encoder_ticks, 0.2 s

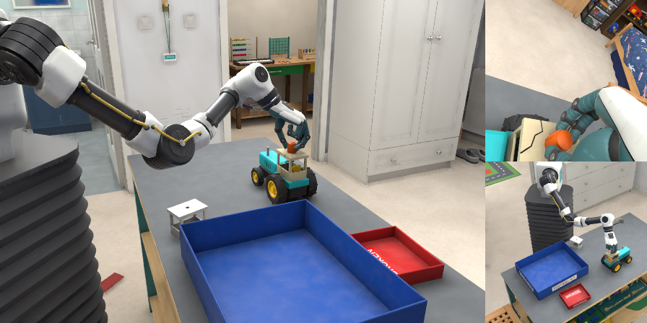R joints 36 27 76 -8 -89 53, 540 -523 173, 1 -1 -100, 41 -91 1, 15, tips 25 34 122, 24 67 125, 4 62 123, -10 42 56, -22 42 51. Torso joints 341. Base. Camera -520 -858 561, 85 39 -37, 41 -91 -2
2463,2356,2909,1960,1033,2653,15,25,34,122,24,67,125,4,62,123,-10,42,56,-22,42,51,341,0,0,2048

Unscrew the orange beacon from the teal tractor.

2458,2353,2900,1964,1039,2654,0,19,63,109,22,50,119,5,50,118,-11,43,56,-22,42,51,340,0,0,2048
